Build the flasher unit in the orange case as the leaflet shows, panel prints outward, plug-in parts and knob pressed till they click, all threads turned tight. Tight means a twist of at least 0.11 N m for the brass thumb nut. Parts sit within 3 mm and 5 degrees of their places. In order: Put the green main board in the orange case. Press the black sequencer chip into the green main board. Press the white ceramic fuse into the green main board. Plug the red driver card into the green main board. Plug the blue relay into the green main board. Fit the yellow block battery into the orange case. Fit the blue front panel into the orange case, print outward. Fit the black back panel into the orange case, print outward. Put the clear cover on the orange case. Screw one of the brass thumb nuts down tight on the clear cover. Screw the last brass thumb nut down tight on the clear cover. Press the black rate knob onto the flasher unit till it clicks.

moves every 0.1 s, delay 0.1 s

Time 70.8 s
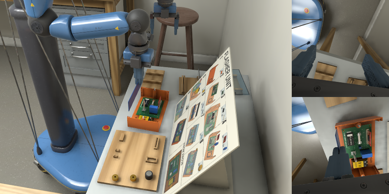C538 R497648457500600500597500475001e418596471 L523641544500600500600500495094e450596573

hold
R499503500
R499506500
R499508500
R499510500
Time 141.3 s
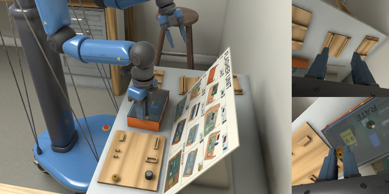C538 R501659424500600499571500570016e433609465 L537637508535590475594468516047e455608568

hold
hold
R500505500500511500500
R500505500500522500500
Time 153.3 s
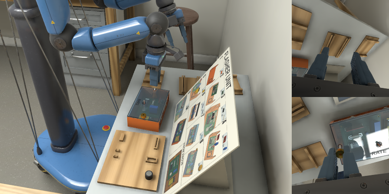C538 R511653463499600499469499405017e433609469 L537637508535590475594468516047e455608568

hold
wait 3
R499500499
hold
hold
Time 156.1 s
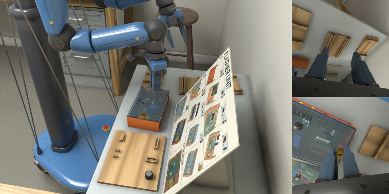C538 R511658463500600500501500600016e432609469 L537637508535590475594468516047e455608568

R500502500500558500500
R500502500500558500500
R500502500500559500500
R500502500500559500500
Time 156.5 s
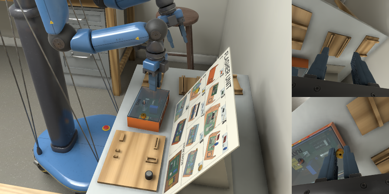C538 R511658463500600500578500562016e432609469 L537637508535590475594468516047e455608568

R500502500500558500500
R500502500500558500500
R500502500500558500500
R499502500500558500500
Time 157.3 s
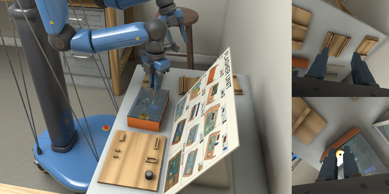C538 R511658463500600500554500416016e432609469 L537637508535590475594468516047e455608568

R499502500500534500500
hold
hold
R499502500500500500500
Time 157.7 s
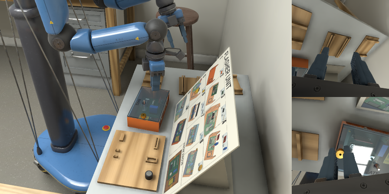C538 R511658463500600500515500401016e432609469 L537637508535590475594468516047e455608568

hold
R500500500
hold
hold
hold
R500500500500500500511
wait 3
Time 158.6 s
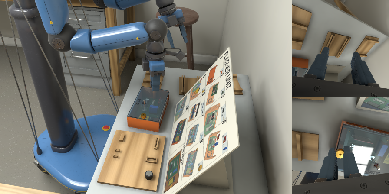C538 R511658463500600500515500401020e432609469 L537637508535590475594468516047e455608568

R500500500500498500500
R500500500500480500500
R499500500500457500500
R499499500500445500500
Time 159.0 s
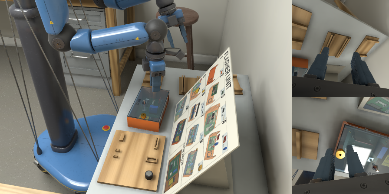C538 R511658463500600500546500411027e432609469 L537637508535590475594468516047e455608568

R500499500500443500500
R500500500500443500500
R500500500500442500500
R500500500500442500500
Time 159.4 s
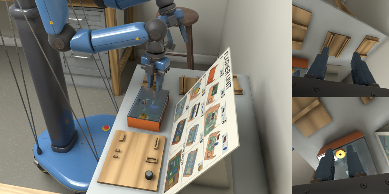C538 R511658463500600500595500468027e432609469 L537637508535590475594468516047e455608568

R500500500500442500500
R500500500500442500500
R500500500500443500500
R500500500500443500500
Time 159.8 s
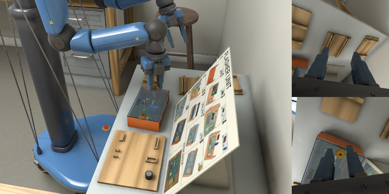C538 R511658463500600500584500554027e432609469 L537637508535590475594468516047e455608568

R499499500500442500500
R499499500500442500500
R500500500500442500500
R500500500500442500500
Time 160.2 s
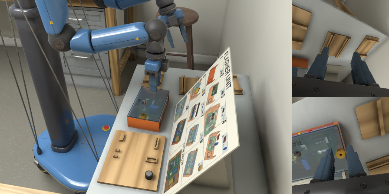C538 R511658463500600500512500599027e432609469 L537637508535590475594468516047e455608568

R500500500500442500500
R500500500500443500500
R500500500500443500500
R500499500500442500500
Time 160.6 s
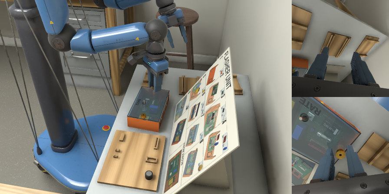C538 R511658463500600500431500573027e432609469 L537637508535590475594468516047e455608568

R500499500500442499500
R500500500500443499500
R499500500499443500500
R500500500499442500500
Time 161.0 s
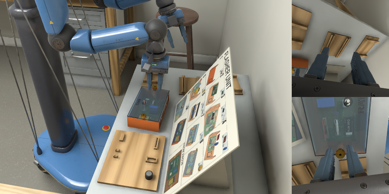C538 R511658463500600500402500482027e432609469 L537637508535590475594468516047e455608568

R500500500500443500483
R500500500500462500500
R500500500500486500500
hold
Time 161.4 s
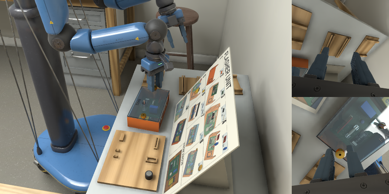C538 R511658463500600500427500432016e432609469 L537637508535590475594468516047e455608568

R500500500500500500500
hold
R500500500500502500493
R500500500500520500500
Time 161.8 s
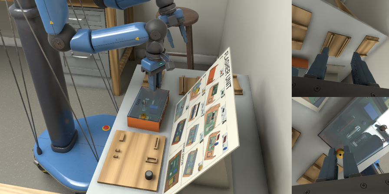C538 R511658463500600500426500432016e432609469 L537637508535590475594468516047e455608568

R500500500500543500500
R500500500500554500500
R500500500500557500500
R500500500500558500500
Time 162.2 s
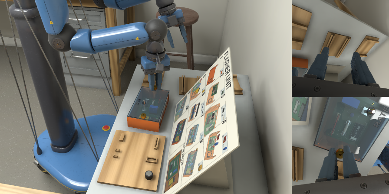C538 R511658463500600500400500490016e432609469 L537637508535590475594468516047e455608568

R500500500500558500500
R500500500500558500500
R500500500500558500500
R500500500500557500500
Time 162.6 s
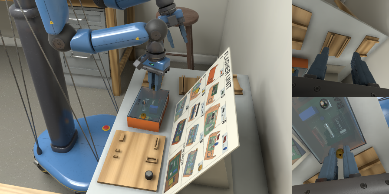C538 R511658463500600500430500571016e432609469 L537637508535590475594468516047e455608568

R500500500500558500500
R500500500500558500500
R500500500500558500500
R500500500500557500500
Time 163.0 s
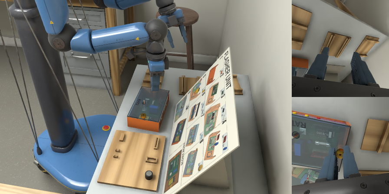C538 R511658463500600500510500599016e432609469 L537637508535590475594468516047e455608568

R500500500500557500500
R500500500500558500500
R500500500500558500500
R500500500500558500500
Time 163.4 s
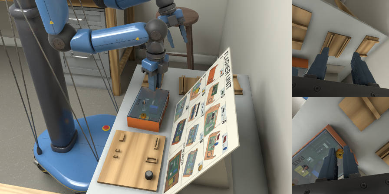C538 R511658463500600500589500546016e432609469 L537637508535590475594468516047e455608568

R500500500500558500500
R500500500500557500500
R500500500500557500500
R500500500500558500500
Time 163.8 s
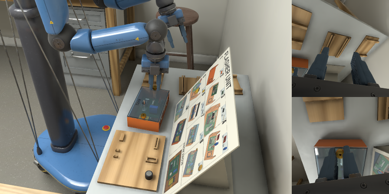C538 R511658463500600500596500471016e432609469 L537637508535590475594468516047e455608568

R500500500500558500500
R500500500500558500500
R500500500500556500500
R500500500500537500500
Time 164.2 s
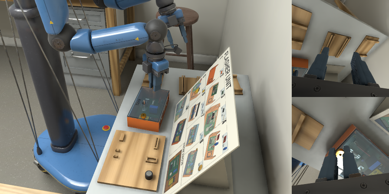C538 R511658463500600500538500408016e432609469 L537637508535590475594468516047e455608568

R499500500500515500500
hold
hold
R500500500500499500511
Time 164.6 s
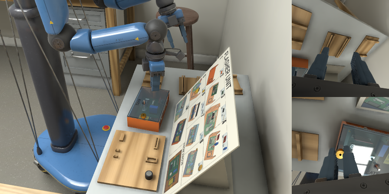C538 R511658463500600500516500401016e432609469 L537637508535590475594468516047e455608568

hold
R500500500500500500500
hold
R500500500500498500500
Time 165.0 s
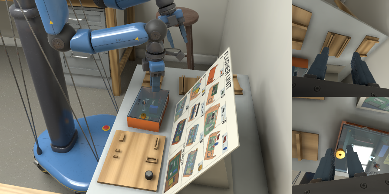C538 R511658463500600500516500401027e432609469 L537637508535590475594468516047e455608568

R500499500500481500500
R500499500500459500500
R500499500500448500500
R499499500500445500500
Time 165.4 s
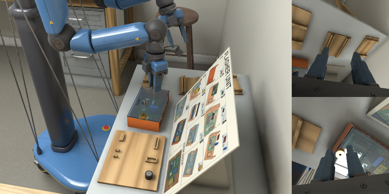C538 R511658463500600500563500422027e432609469 L537637508535590475594468516047e455608568

R500499500500445500500
R500500500500445500500
R500500500500444500500
R500500500500445500500
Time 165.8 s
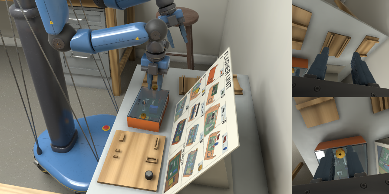C538 R511658463500600500600500496027e432609469 L537637508535590475594468516047e455608568

R500500500500445500500
R500500500500445500500
R500499500500445500500
R500499500500444500500
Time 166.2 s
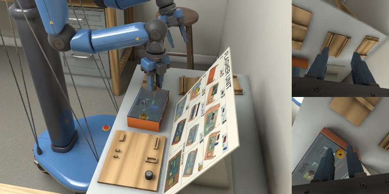C538 R511658463500600500562500579027e432609469 L537637508535590475594468516047e455608568

R500500500500444500500
R499500500500445500500
R499500500500445500500
R500500500500445500500
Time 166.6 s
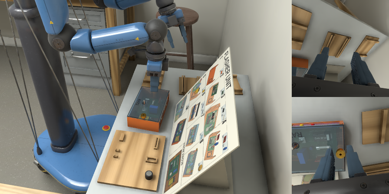C538 R511658463500600500482500598027e432609469 L537637508535590475594468516047e455608568

R500500500500445500500
R500499500500445500500
R500499500500445500500
R500500500500445500500
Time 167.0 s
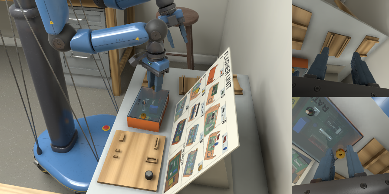C538 R511658463500600500420500560027e432609469 L537637508535590475594468516047e455608568

R500500500500445500500
R500500500500445499500
R500500500500444499500
R499500500500444500500
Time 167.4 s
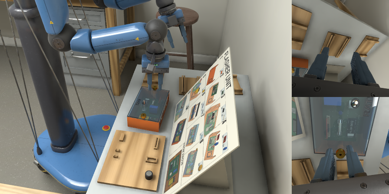C538 R511658463500600500402500480027e432609469 L537637508535590475594468516047e455608568

R500499500500445500500
R500499500500447500483
R500500500500464500500
R500500500500486500500
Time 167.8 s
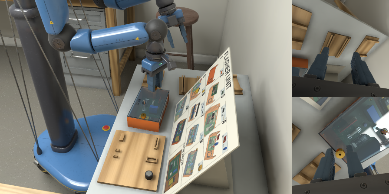C538 R511658463500600500440500420027e432609469 L537637508535590475594468516047e455608568

hold
hold
hold
R500500500500502500500
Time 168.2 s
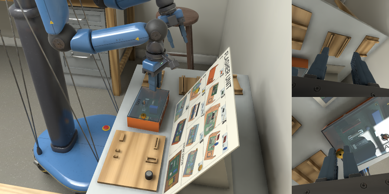C538 R511658463500600500441500419016e432609469 L537637508535590475594468516047e455608568

R500500500500519500493
R500500500500541500500
R500500500500552500500
R500501500500555500500
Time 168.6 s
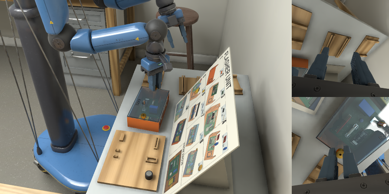C538 R511658463500600500409500458016e432609469 L537637508535590475594468516047e455608568

R500501500500556500500
R500501500500555500500
R500501500500555500500
R500500500500555500500
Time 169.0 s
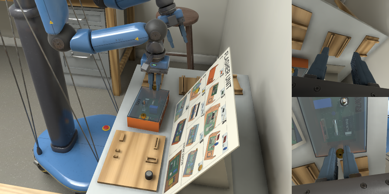C538 R511658463500600500409500541016e432609469 L537637508535590475594468516047e455608568

R500500500500555500500
R500500500500555500500
R500500500500555500500
R500500500500555500500
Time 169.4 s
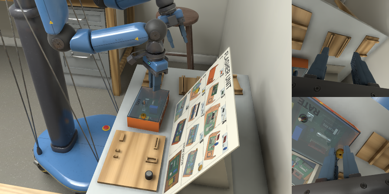C538 R511658463500600500480500598016e432609469 L537637508535590475594468516047e455608568

R500500500500555500500
R500500500500555500500
R500500500500556500500
R500500500500556500500
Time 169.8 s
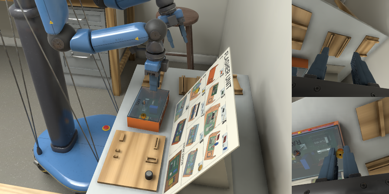C538 R511658463500600500551500586016e432609469 L537637508535590475594468516047e455608568

R500500500500555500500
R500500500500555500500
R500500500500555500500
R500500500500555500500
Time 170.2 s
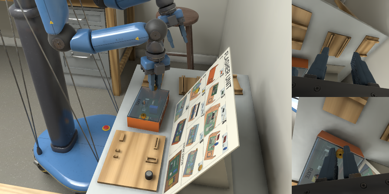C538 R511658463500600500600500508016e432609469 L537637508535590475594468516047e455608568

R500500500500555500500
R500500500500555500500
R500500500500556500500
R500500500500555499500
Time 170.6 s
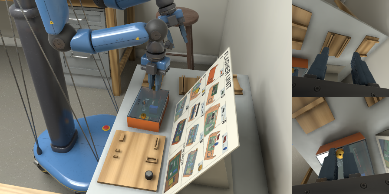C538 R511658463500600500579500439016e432609469 L537637508535590475594468516047e455608568

R500500500500555499500
R500500500500554500500
R500500500500536500500
R500500500500514500500
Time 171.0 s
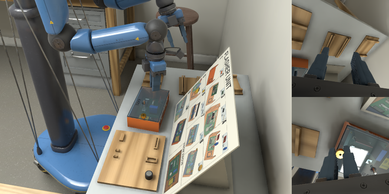C538 R511658463500600500519500402016e432609469 L537637508535590475594468516047e455608568

hold
hold
R500500500500500500511
hold
hold
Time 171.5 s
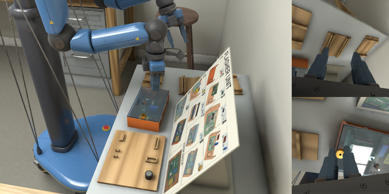C538 R511658463500600500516500401027e432609469 L537637508535590475594468516047e455608568

hold
R500500500500491500500
R500499500500469500500
R500498500500452500500
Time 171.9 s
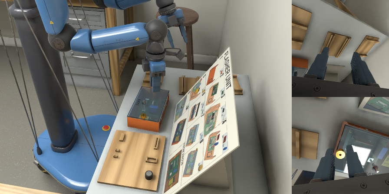C538 R511658463500600500537500407027e432609469 L537637508535590475594468516047e455608568

R499499500500446500500
R499500500500445500500
R500500500500445500500
R500500500500445500500
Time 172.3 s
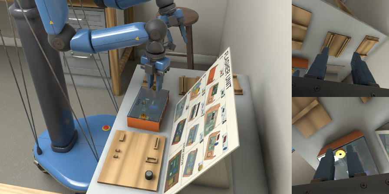C538 R511658463500600500594500465027e432609469 L537637508535590475594468516047e455608568

R500500500500444500500
R500500500500444500500
R500499500500445500500
R500499500500445500500
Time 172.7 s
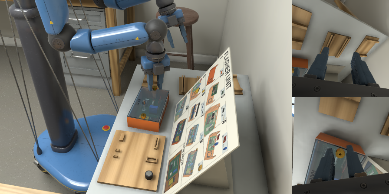C538 R511658463500600500583500556027e432609469 L537637508535590475594468516047e455608568

R500500500500445500500
R500500500500445500500
R500500500500445500500
R500500500500445500500
